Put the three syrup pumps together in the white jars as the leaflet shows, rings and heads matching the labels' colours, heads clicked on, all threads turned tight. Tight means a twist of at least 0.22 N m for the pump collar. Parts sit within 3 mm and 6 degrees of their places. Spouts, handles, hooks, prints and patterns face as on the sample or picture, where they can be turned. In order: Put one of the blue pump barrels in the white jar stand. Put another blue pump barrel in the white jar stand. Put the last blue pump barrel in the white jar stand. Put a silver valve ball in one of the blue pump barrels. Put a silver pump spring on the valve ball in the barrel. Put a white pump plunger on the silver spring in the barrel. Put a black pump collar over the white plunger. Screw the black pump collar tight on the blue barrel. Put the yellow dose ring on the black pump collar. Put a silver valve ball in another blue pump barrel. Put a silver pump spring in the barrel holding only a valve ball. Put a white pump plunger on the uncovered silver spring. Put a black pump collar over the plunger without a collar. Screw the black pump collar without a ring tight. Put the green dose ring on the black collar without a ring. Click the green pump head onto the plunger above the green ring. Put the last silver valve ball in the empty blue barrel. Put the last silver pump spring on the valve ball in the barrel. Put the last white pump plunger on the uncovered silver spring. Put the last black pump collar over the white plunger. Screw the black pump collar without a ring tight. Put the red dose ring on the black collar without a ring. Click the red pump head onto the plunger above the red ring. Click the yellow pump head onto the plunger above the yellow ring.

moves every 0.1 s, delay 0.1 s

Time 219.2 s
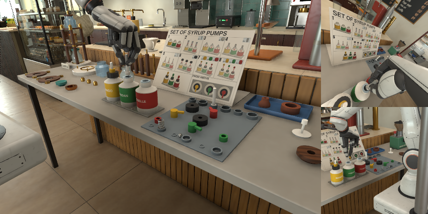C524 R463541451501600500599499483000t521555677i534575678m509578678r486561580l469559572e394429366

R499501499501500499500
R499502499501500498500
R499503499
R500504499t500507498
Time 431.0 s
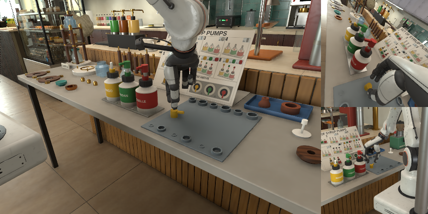C524 R505569416499600500500500600033t522539676i533594678m509595677r486557594l470556585e434442360

R498500500
R499500500500500500500
hold
R499500500
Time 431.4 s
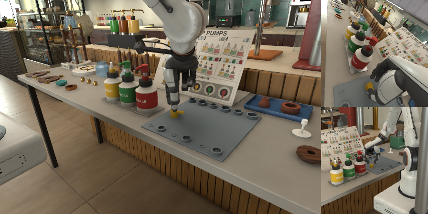C524 R505571416500600500500500600033t522539676i533594678m509595677r486557594l470556585e434442360

R499507500
R499514500
R499517500
R499514500t500501501i500496500m500498501
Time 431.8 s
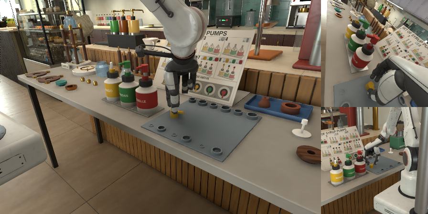C524 R505575416499600500500500600033t522539676i533594678m509595677r486557594l470556585e436443360

R499508500t500504501i500494500m500496501
Rt500504500i500494500m500495500
Rt500506500i500494500m500494500
Rt500506500i500494500m500494500
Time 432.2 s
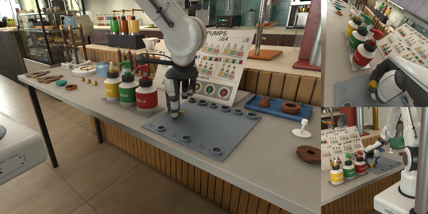C524 R505579416499600500500500600026t522542677i533588678m509591678r486557594l470556585e438445361

Ri500494500m500495500
Rt500500499i500499499m500494499
Rt500506499i500496499m500498499
Rt501512497i499494498m500497498r500500497l500500497
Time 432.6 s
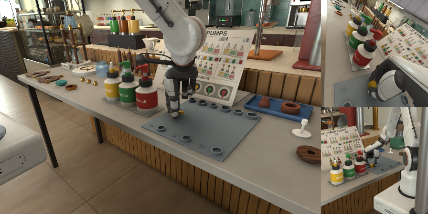C524 R505579416499600500500500600019t521544677i534584679m509585678r486557594l470556585e438445361

Rt501515496m500497498r500500496l501500496
R499498500t501513496i499494498m500495498r500500496
R499491499500501500500i499493498r500500496l501501496
R498480499t502511497r500500496
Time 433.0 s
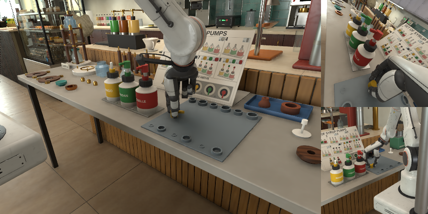C524 R505579416499600500500500600016t521547677i534584679m509586678r486557590l470556581e438445361

R496465501500503500500r500501496l501501497
R494454505500507500500r500501496l500501497
R490448508500512500500t502512497r500501496l500501497
R487447511500516500500t502514496i498492497m499493497r499501496l500501497
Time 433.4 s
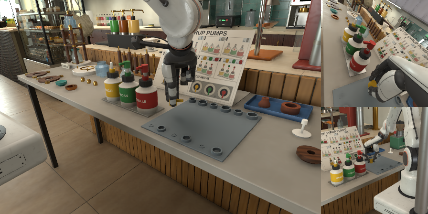C524 R504565417500600500506500600016t521547677i535584679m509586678r486558585l470557577e429438359

R484449514500520500500t502515496i498491497r499501497l500501497
R481453516500523500500t502516496r499502498
R482461515500522500500m500493497r500502498l500501498
R484470513499519501500t502516495
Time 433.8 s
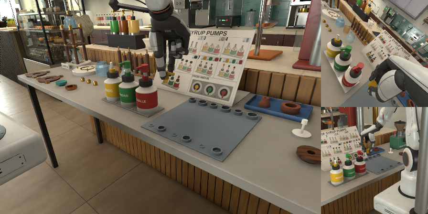C524 R497543423500600500536500593016t521547677i534584678m509585678r486559581l469559573e407429354

R485474513499518501500
R485476513500517500500
R486478512500516500500
R486481512500516500500
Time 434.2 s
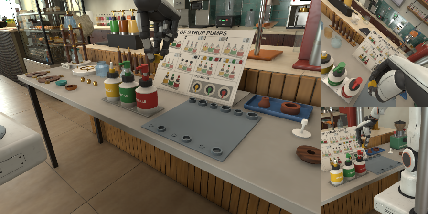C524 R491533427499600499558501582016t521547677i534584678m509585678r486560580l469560572e393427350

R486482512500516500500
R485482513500516500500
R485483513500516500500
R485484514500516500500
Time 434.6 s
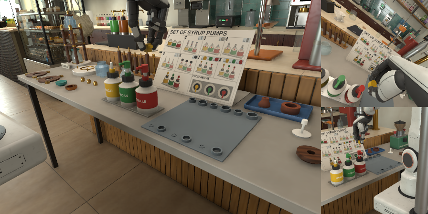C524 R485524432500600500576500565016t521547677i534584678m509585678r486560580l469560572e386426346

R485484514500516501500
R482484516500518501500
R476483520499522500500
R472482525499525500500
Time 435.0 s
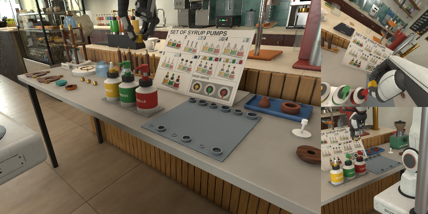C524 R477516440499600501591500541016t521547677i534584678m509585678r486560580l469560572e385426344

R467485530500527500500
R463490534500529501500
R461501535499527501500
R461512535499525502500
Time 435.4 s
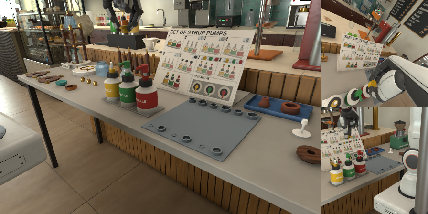C524 R463509452501600501600499501016t521547677i534584678m509585678r486560580l469560572e389427352

R465527530499521502500
R472539523499517502500
R481547515499512502500
R489548509500507502500
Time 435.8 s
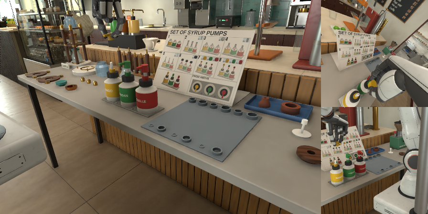C524 R447519464502600500595498469016t521547677i534584678m509585678r486560580l469560572e392430371

R495538503
R497526500
R499513498
R500504498
